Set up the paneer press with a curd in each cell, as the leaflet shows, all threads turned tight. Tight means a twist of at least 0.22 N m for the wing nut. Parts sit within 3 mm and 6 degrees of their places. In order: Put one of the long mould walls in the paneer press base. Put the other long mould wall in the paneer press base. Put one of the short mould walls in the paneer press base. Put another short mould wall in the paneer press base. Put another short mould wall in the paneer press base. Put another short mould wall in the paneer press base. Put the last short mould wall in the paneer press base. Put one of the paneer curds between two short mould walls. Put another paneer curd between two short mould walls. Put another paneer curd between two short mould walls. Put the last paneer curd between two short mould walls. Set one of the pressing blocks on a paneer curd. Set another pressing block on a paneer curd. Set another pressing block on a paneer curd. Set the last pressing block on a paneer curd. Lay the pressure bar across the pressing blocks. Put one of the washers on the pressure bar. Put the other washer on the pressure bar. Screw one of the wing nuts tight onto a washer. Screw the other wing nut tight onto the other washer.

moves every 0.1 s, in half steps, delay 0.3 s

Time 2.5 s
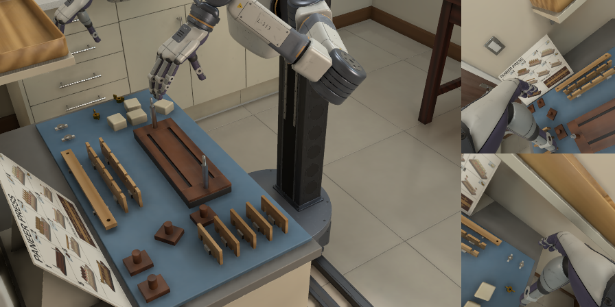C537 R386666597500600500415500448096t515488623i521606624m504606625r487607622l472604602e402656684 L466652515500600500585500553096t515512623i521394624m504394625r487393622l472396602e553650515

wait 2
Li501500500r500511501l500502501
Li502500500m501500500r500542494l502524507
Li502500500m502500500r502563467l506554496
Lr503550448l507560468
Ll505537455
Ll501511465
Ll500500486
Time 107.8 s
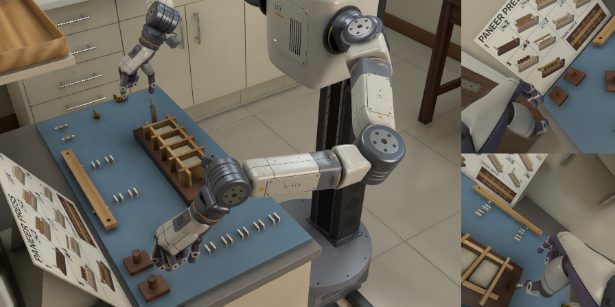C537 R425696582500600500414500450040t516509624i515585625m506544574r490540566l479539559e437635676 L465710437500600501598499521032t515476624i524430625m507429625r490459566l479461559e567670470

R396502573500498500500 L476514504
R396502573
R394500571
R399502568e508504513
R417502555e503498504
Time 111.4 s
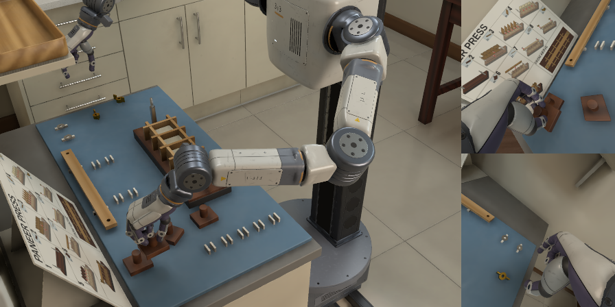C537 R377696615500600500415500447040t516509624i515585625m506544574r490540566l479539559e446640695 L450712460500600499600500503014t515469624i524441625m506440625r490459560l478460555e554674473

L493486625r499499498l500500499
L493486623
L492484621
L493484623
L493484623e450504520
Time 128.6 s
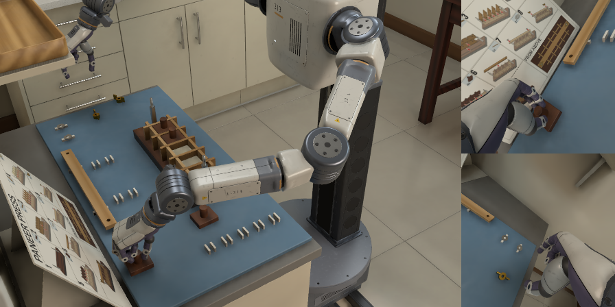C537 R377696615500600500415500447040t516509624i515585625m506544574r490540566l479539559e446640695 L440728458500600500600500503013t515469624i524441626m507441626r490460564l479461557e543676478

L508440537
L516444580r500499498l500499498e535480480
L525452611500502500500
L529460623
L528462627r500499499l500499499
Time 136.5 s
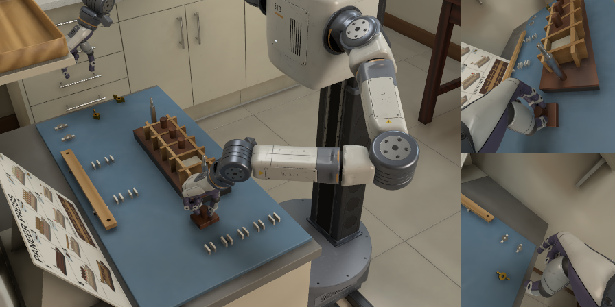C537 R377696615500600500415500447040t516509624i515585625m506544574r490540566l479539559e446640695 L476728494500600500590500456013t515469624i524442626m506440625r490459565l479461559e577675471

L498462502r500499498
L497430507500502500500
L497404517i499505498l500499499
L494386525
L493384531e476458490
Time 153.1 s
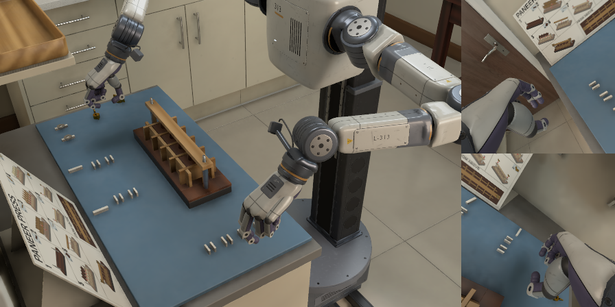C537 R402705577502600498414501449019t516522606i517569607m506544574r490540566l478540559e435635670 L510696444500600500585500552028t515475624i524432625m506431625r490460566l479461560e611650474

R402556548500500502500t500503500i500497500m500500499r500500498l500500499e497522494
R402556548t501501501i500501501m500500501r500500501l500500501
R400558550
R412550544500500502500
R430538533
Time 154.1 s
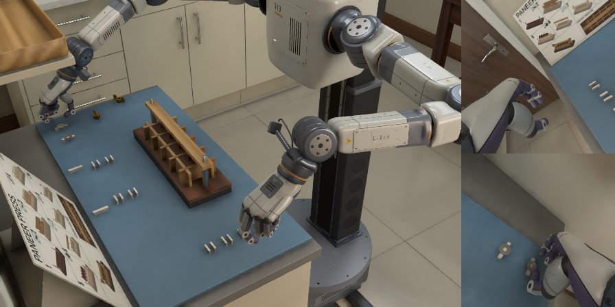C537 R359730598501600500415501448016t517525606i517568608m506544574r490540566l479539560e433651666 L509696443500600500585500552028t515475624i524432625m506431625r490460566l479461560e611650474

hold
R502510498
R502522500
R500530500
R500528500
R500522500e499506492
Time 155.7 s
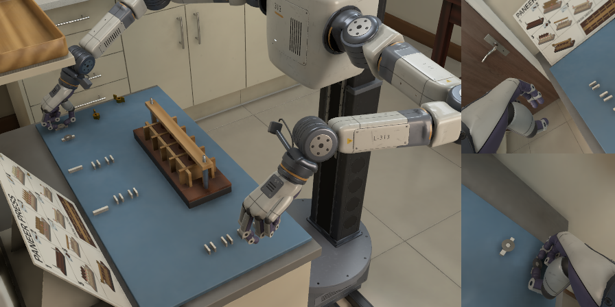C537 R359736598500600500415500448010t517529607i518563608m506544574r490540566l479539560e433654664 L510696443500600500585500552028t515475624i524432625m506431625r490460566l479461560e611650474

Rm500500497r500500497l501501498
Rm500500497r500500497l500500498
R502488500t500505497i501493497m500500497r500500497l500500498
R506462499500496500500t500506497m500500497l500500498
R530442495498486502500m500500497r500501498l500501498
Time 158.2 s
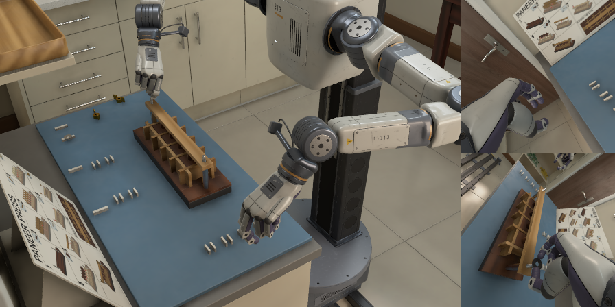C537 R435702585475597493529500404010t518529607i518563608m506545563r489543556l478542551e444639691 L509696443500600500585500552028t515475624i524432625m506431625r490460566l479461560e611650474

R498504502
R496506503
R496508503
R498508500
R498508498
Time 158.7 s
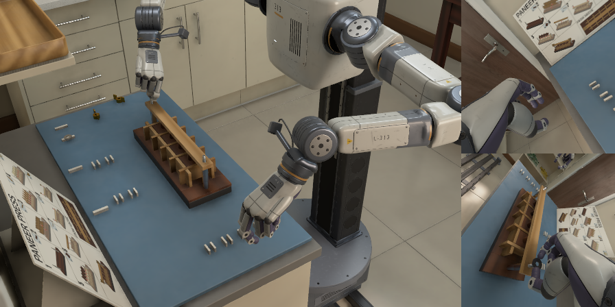C537 R435703585475597493528500404010t518529607i518563608m506545563r489543556l478542551e444639691 L509696443500600500585500552028t515475624i524432625m506431625r490460566l479461560e611650474

hold
R498502498
R498502500
R498506500503500493500
R498508500504500487500
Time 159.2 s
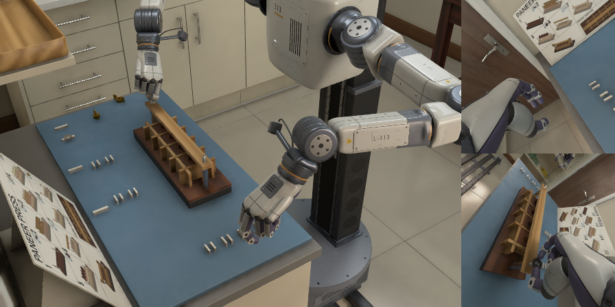C537 R434705585475597493528500404010t518529607i518563608m506545563r489543556l478542551e444640691 L510696443500600500585500552028t515475624i524432625m506431625r490460566l479461560e611650474

hold
R500502500501500496500
hold
hold
hold
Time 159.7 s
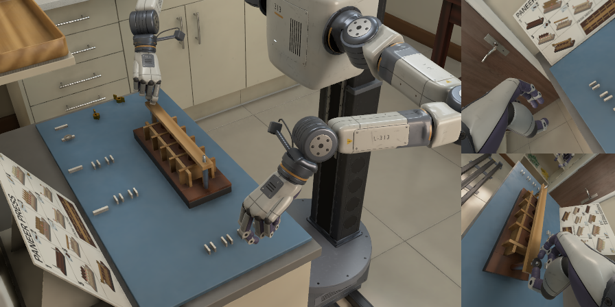C537 R434706585481598494528500404010t518529607i518563608m506545563r489543556l478542551e443640690 L509696443500600500585500552028t515475624i524432625m506431625r490460566l479461560e611650474

R500506498502500490500
R500512498505500479500
R497514496506500475500
R498512498507500477500t500504498i501494497
R500508500506500485500t500501499i500498499
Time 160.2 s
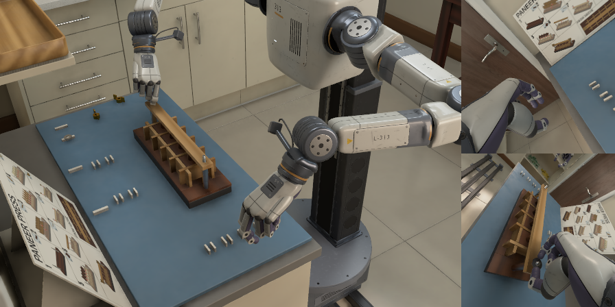C537 R434707585485599496528500404010t518529607i518563608m506545563r489543556l478542551e442641689 L510696444500600500585500552028t515475624i524432625m506431625r490460566l479461560e611650474

Rt500499500i500501500
R500500500t500496501i500503500
Rt500494501i500506500
Rt499496500i499505500m500499505r500500503l501498502
Rt499499499m500499506r500499504l500499503
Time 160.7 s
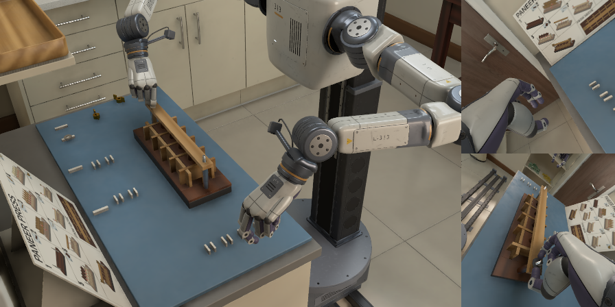C537 R435709585499600500528500404011t518529607i518563608m506545563r489543556l478542551e440642686 L509696443500600500585500552028t515475624i524432625m506431625r490460566l479461560e611650474

Rm500500506r500498507l501498506
Ri500500499m500500506r500499504
Rm500500505r500501503l500500503
Rm500499504r500500502l500500502
Rr500500502
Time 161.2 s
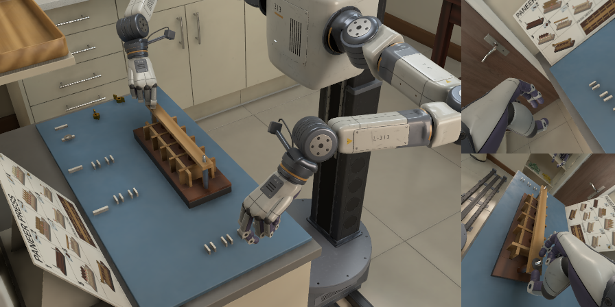C537 R434709585499600500528500404017t517524607i517569608m506544569r490541562l478540556e440642686 L510696443500600500585500552028t515475624i524432625m506431625r490460566l479461560e611650474

Rm500500501
Rr500499501l501500501
Rr500499501
hold
R500486500r500500501
R500462500e503484504
R480456499500512500500e505478507
R445476498500530498500e502484502
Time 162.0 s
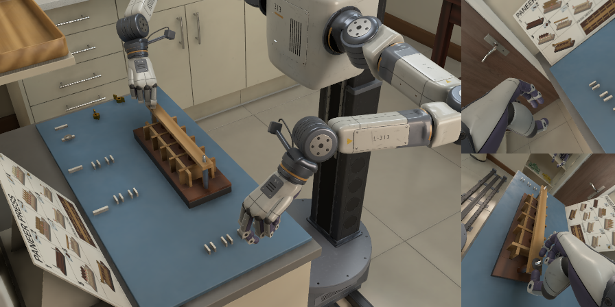C537 R435709585499600500528500404017t517525607i517569607m506544574r490540565l479539559e440642686 L510696443500600500585500552028t515475624i524432625m506431625r490460566l479461560e611650474

R415512497500548498500
R398534496500558500500
R390548497500562500500
R390550497500562500500e485502468
R388552495500564500500e481500458
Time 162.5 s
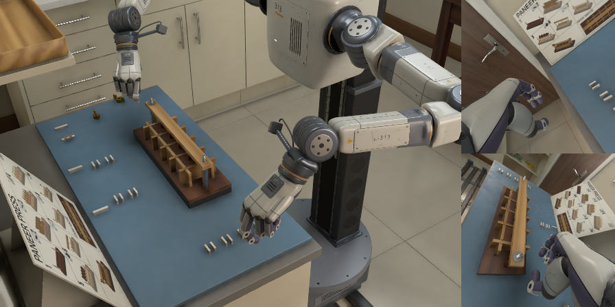C537 R423705585500600500505500400017t517525607i517569607m506544574r490540566l479539559e441639686 L510696443500600500585500552028t515475624i524432625m506431625r490460566l479461560e611650474

R390552495500564502500e481500452
R388552495500564502500e480506446
R388552495500564502500e478512437
R394550496500560502500e479516432
R400548495500556502500e481522428
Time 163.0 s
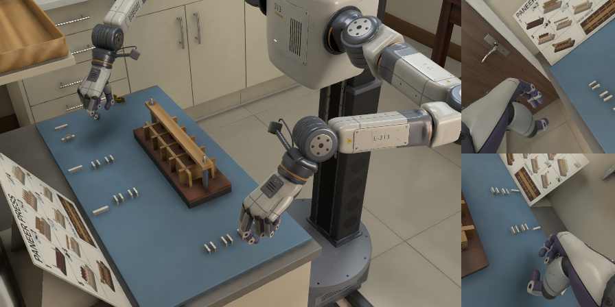C537 R395717584500600500453500412017t517525607i517569607m506544574r490540566l479539559e437640678 L510696443500600500585500552028t515475624i524432625m506431625r490460566l479461560e611650474

R418538496500546502500
R443526497500534502500
R465516499500520502500
hold
R496504501
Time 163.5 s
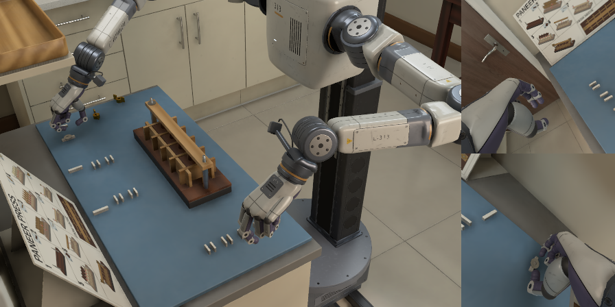C537 R371728583501600500418501442017t517525607i517569607m506544574r490540566l479539559e432644662 L509696443500600500585500552028t515475624i524432625m506431625r490460566l479461560e611650474

hold
R500502500500500500500
hold
R500510500
R502522500
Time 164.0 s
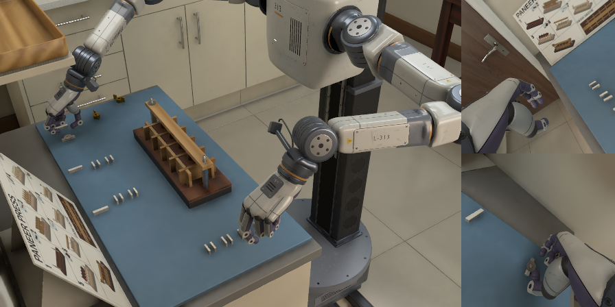C537 R368730583500600500415500447017t517525607i517569607m506544574r490540566l479539559e432646658 L509696443500600500585500552028t515475624i524432625m506431625r490460566l479461560e611650474

R502530500
R500530500
R500522500
R500512500t501505500i501495500
hold
R500502500
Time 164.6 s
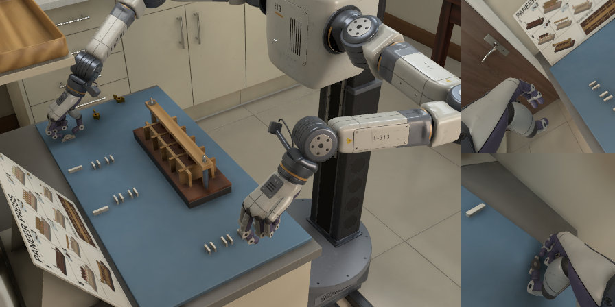C537 R369735583500600500415500447017t517525607i517569607m506544574r490540566l479539559e432649657 L510696443500600500585500552028t515475624i524432625m506431625r490460566l479461560e611650474

Rt500502500i500495501
hold
Rt500498500i500499500
Rt500501498i500498498m500500499r500500499l500500499
Rt500503498i501497498m500500497r500500497l500500497
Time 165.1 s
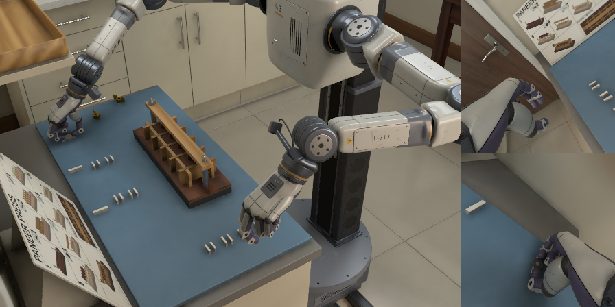C537 R368736583500600500415500447010t518529607i518564608m506544574r490540566l479539559e431650657 L510696443500600500585500552028t515475624i524432625m506431625r490460566l479461560e611650474

Rt500504499i501496499
Rt500504499m500500497r500500497l501500497
Rm500500497r500500497l501501498
Rm500500497l501501498
Rm500500497r500500497l500500498
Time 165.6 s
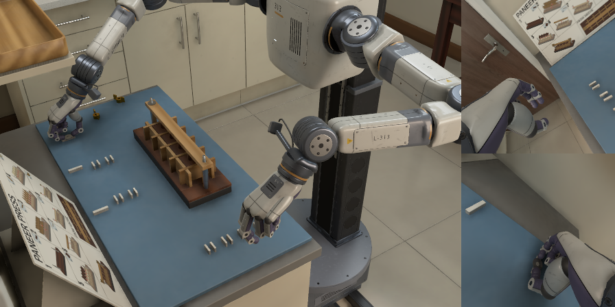C537 R368736583500600500415500447010t518529607i518563608m506544572r490540564l479539557e431650657 L510696444500600500585500552028t515475624i524432625m506431625r490460566l479461560e611650474

hold
R504488497t500505497i501493497m500500497r500501497l500500498
R509460495500498500500m500500497l500501498e502472510 Le500502500
R531442479498486502500t500506497i501492496m500500497r500501498e503462520
R568444457499472504500m500501498r500501498l500501499e503466520
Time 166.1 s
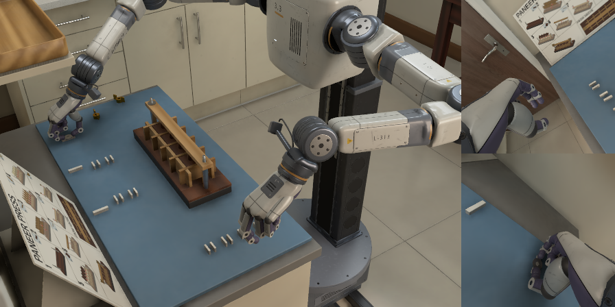C537 R368736583500600500415500447009t518529607i518563608m506544567r490540560l479540554e431650657 L510696444500600500585500552028t515475624i524432625m506431625r490460566l479461560e611650474

R598456440497460507500l500501499e502472516
R609462433497454507500m500501499r500501499e504472512
R611466432497452507500r500501499e503476504
R611470432499454506500e501480492
R613466430499454508500
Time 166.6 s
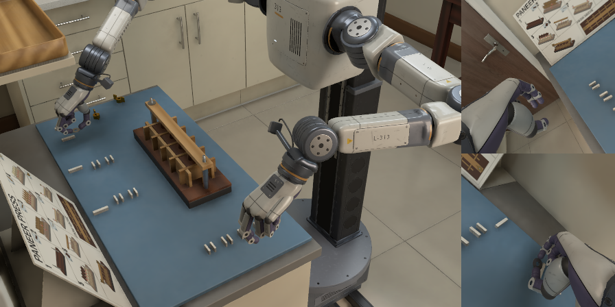C537 R380725576497600499425497434010t518529607i518563608m506545563r490542556l478541551e432643661 L510696444500600500585500552028t515475624i524432625m506431625r490460566l479461560e611650474

R611468432499454508500
R611468432499454508500
R609468433501454508500e499472456
R611466430501454508500e501464443
R613466430501454508500
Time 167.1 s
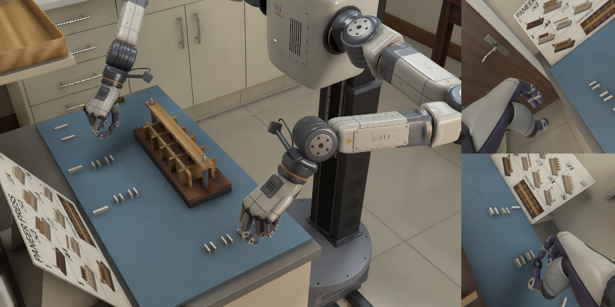C537 R408717558491600495458492410010t518529607i518563608m506545563r490543556l478542551e432638658 L510696443500600500585500552028t515475624i524432625m506431625r490460566l479461560e611650474

R613468432501454508500
R611466432502454510500
R611466432504454510500e516464419
R613466430504454510500e523460411
R613468430504456512500e528464409
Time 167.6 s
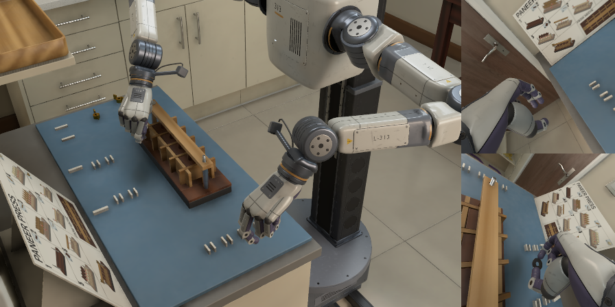C537 R436708541486599492497491400010t518529607i518563608m506545563r490543556l478542551e433631645 L510696443500600500585500552028t515475624i524432625m506431625r490460566l479461560e611650474

R613468430504456512500e533470410
R602476440504460510500
R583486449503466508500
R557506465503476506500
R528526482501488504500
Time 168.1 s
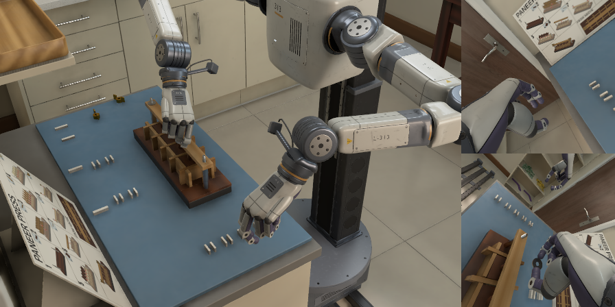C537 R464700524480597489536496407010t518529607i518563608m506545563r490543556l478542551e439622623 L510696443500600500585500552028t515475624i524432625m506431625r490460566l479461560e611650474

R509532495
R500522500500498500500
hold
hold
hold
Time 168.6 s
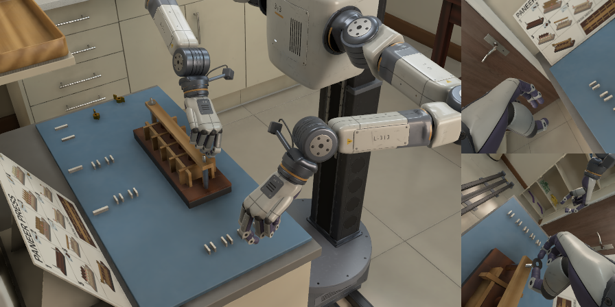C537 R477702516478597487552500415010t518529607i518563608m506545563r490543556l478542551e442624611 L510696443500600500585500552028t515475624i524432625m506431625r490460566l479461560e611650474

R500502502
R501506504500500498500
R499508504
R498508502
R498506498
R497504496
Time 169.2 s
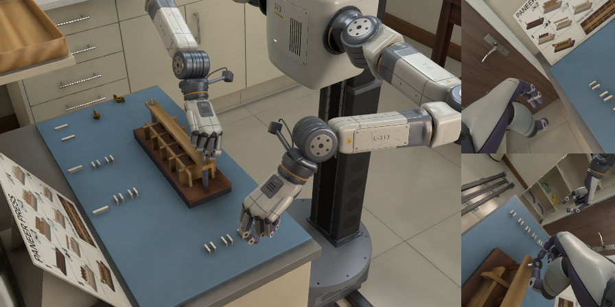C537 R477704516478597487553500415010t518529607i518563608m506545563r490543556l478542551e442625611 L510696443500600500585500552028t515475624i524432625m506431625r490460566l479461560e611650474

Re503494495
R498502498
R498506500505500493500
R498510500508500489500
R498506500507502491500
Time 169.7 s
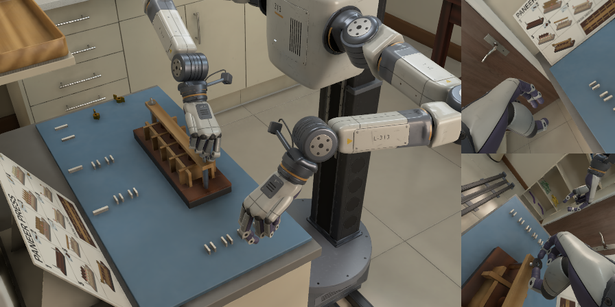C537 R476705516479597487553500415010t518529607i518563608m506545563r490543556l478542551e442626611 L510696443500600500585500552028t515475624i524432625m506431625r490460566l479461560e611650474

R500502500
R500500500500500498500
hold
R500500500t500505498i501493497
Rt500503499i501495498
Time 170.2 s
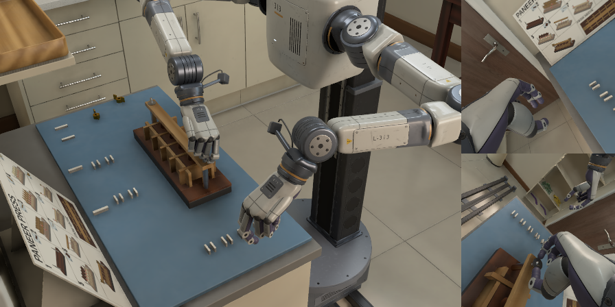C537 R476706516484598491552500415010t517529607i518563608m506545563r490543556l478542551e441628611 L509696443500600500585500552028t515475624i524432625m506431625r490460566l479461560e611650474

R500502500503500495500t500502499m500499502r500500502l501500501
R500508498510500486500l501499502
R500512498513500480500m500499503r500499502
R498516498515500477500r500499502
R498512498511500482500t500501499i500498499m500500501r500500501
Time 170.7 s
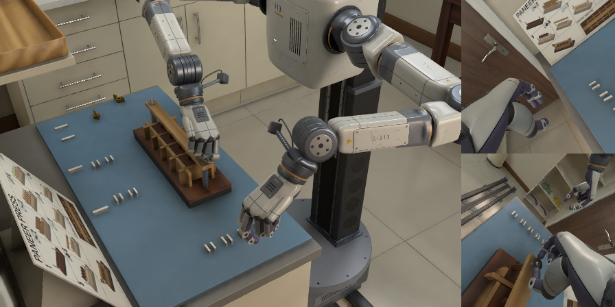C537 R476706516486599491553500415010t517529607i518563608m506545563r490543556l478542551e441630611 L510696443500600500585500552028t515475624i524432625m506431625r490460566l479461560e611650474

Rt500501500i500501500m500500499r500501499l500501499
Rt500498500i500502500
Rt500495500i500504500
Ri499506500m500500502r500499502l500499501
Rm500500505l500498503
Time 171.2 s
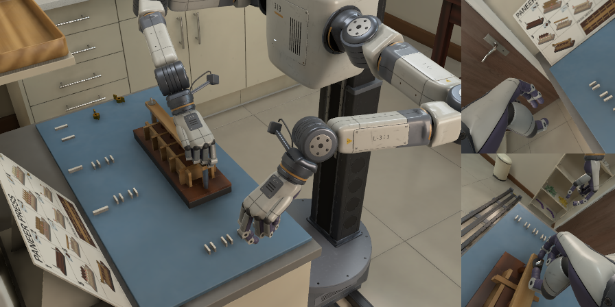C537 R476709516500600501553500415010t517529607i518563608m506544566r490542559l479541553e439640611 L509696443500600500585500552028t515475624i524432625m506431625r490460566l479461560e611650474

Rt500500499m500500506r500497504l500499502
Rm500500506r500497504l501498503
Rl501498503
Ri500499500r500500502
R500488500m500500501l500500502
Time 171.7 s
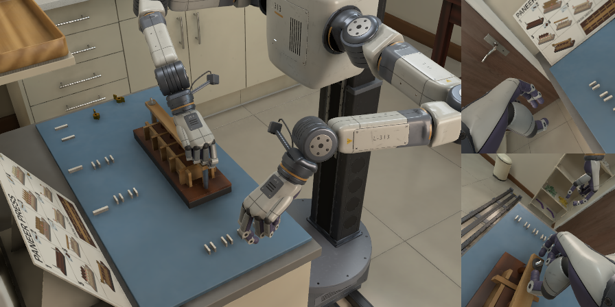C537 R476709516500600501553500415017t517524607i517569608m506544570r491541560l478540554e439640611 L509696443500600500585500552028t515475624i524432625m506431625r490460566l479461560e611650474

R500464500r500501501e501474506
R500446500m500500501r500501501e503462506
R500442500r500500502l500500501
R500456500r499500502
R500478500l500501501
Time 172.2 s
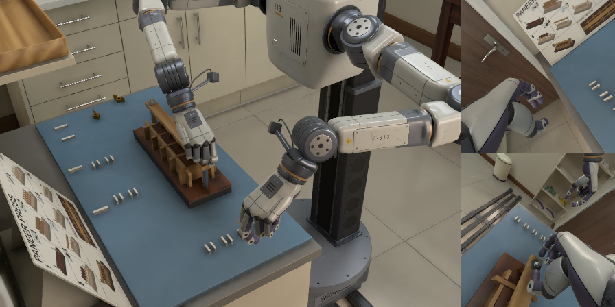C537 R476706516500600501553500415016t517525606i517569608m506544574r491539564l479538558e439638611 L509696443500600500585500552028t515475624i524432625m506431625r490460566l479461560e611650474

hold
Rr500501500
hold
hold
Rt500498504i500504505m500500504
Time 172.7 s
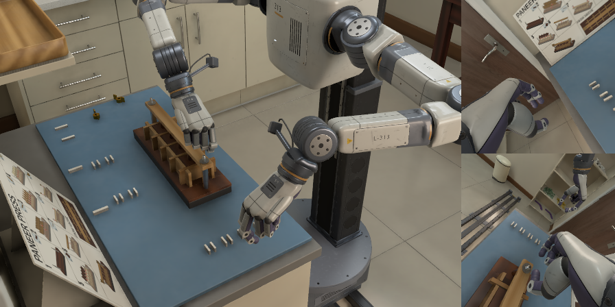C537 R476697516500600500553500415016t517525606i517569608m506544574r490540566l479539559e440633612 L509696443500600500585500552028t515475624i524432625m506431625r490460566l479461560e611650474

Rt500488514i501515515m499502521
Rt502475517i504528516m498522541
Rt498469512i506530509m499555544
Rt498477504i505517502m501553528
Ri503505500m502535509
Rt499495498i502502499m501517499
Rt499497499
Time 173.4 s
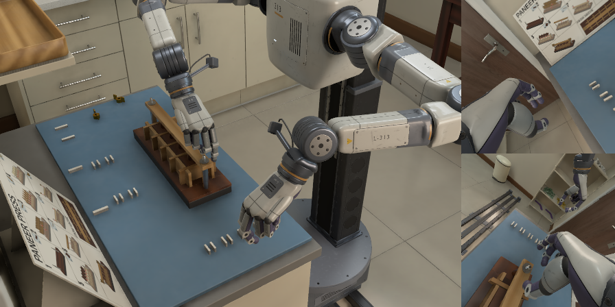C537 R476698516500600501553500415066t518501624i520598625m504566618r490540566l479539559e440633612 L510696443500600500585500552028t515475624i524432625m506431625r490460566l479461560e611650474

Rm500505499
hold
R491498509500504500500t500517501i500491499m500488500
R476492526500512500500t500512502i500491500
R453490548500524500500t500514500i500491499m500488500
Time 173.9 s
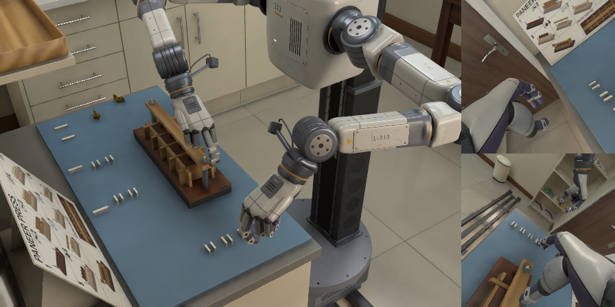C537 R476698516500600501553500415096t515487623i524601626m506606625r490540566l479539559e440633612 L510696443500600500585500552028t515475624i524432625m506431625r490460566l479461560e611650474

R432490571500534500500t500511500i500490500m500488500e479462586
R418492586500542500500t500511500i500489500m500488500e482454604
R411496593500544500500t500512500i500489500m500488500e488456607
R411500593500544500500t500511500i500489500m500488500e496462602
R413500592500544500500t500509500i500488500m500488500e501470599
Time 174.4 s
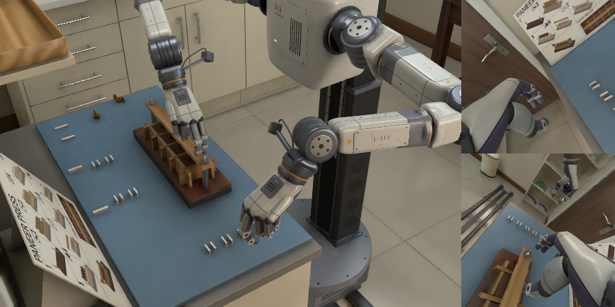C537 R468696524500600501540500408070t515505624i524589626m506591625r490540566l479539559e437628623 L510696443500600500585500552028t515475624i524432625m506431625r490460566l479461560e611650474

R411500593500544500500t500508500i500494500m500495500e505476598
R413500592502544500500t500503500i500496500m500495500
R411500593502544500500t500503500
R411502593502544500500t500503499i500496499m500497499e509522596
R411508591500544502500t500501500i500499500m501500500e509538596
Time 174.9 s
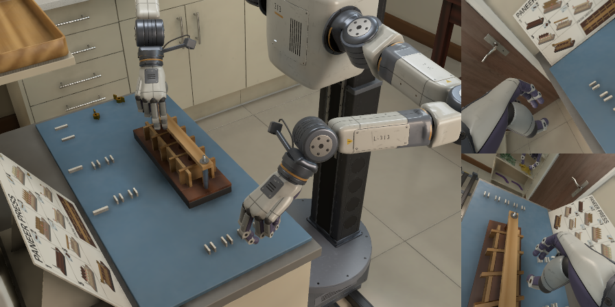C537 R446696548501600500502500400036t515521625i524571626m506572625r490540566l479539559e436620649 L510696443500600500585500552028t515475624i524432625m506431625r490460566l479461560e611650474

R413520590500544502500e509550588
R416532588500544502500
R416544588502542500500
R418552586502540500500m499500500e513552555
R420556583500540500500e514550548
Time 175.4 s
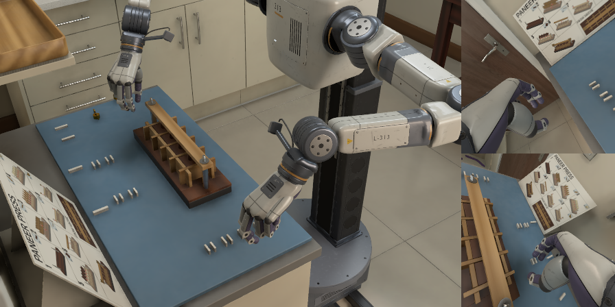C537 R424697571500600500464500407031t515524624i524569626m507570625r490540566l479539559e438625673 L510696444500600500585500552028t515475624i524432625m506431625r490460566l479461560e611650474

R420558583500542502500
R421554581500540502500
R420554583502540500500
R421554581500538500500
R434548569500534502500e503514508
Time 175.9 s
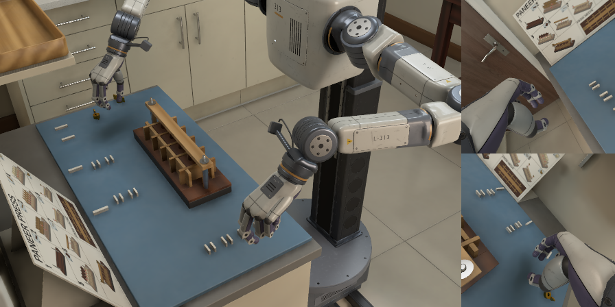C537 R403710592501600500433500425032t515523625i524570626m506570625r490540566l479539559e442637687 L509696444500600500585500552028t515475624i524432625m506431625r490460566l479461560e611650474

R449536552500526502500e500508502
R470520531500514502500
R488508514500506500500
hold
hold
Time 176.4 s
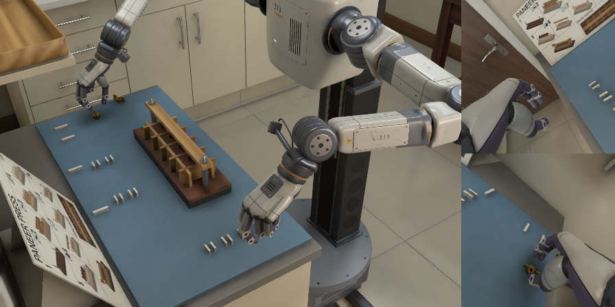C537 R386722610500600500414500449032t515523625i524570626m506570625r490540566l479539559e443642691 L509696444500600500585500552028t515475624i524432625m506431625r490460566l479461560e611650474

hold
R500516498
R500532500
R502544500
R502542500t500506500i500494500m500495500
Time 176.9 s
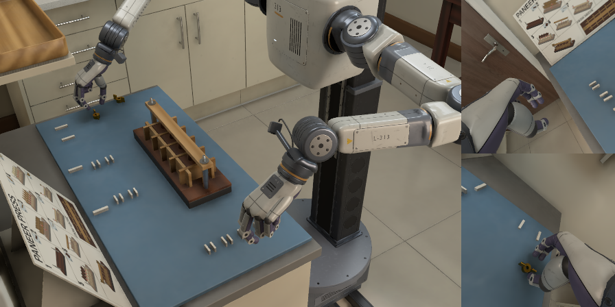C537 R384723612500600500413500451032t515523625i524570626m506570625r490540566l479539559e443642691 L510696443500600500585500552028t515475624i524432625m506431625r490460566l479461560e611650474

R500532500
R500518500t500506500i500494500m500495500
R500508500t500505500i500494500m500495500
Rt500505500i500494500m500495500
Rt500505500i500493500m500495500
